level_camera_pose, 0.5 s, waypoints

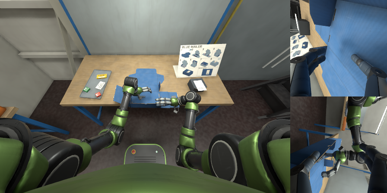R 94 629 334, -99 17 -1, -16 -96 -24, 101, tips 0 -58 146, 12 60 147, -12 60 147. L 15 710 472, 70 67 25, -64 74 -21, 65, tips 0 41 145, 12 -41 147, -12 -41 147. Base. Head 0 58. Camera 1556, 0 85 53, 100 0 0
R523657334401517499484404476101t500500500i500500500m500500500 L504677368570567525436574479065t500500500i500500500m500500500 B500500500 E500500

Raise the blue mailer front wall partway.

R539663330401515500486406469057t500522499i500477500m500477500 L503681368570567524436574479099t500534495i500499499m500499499
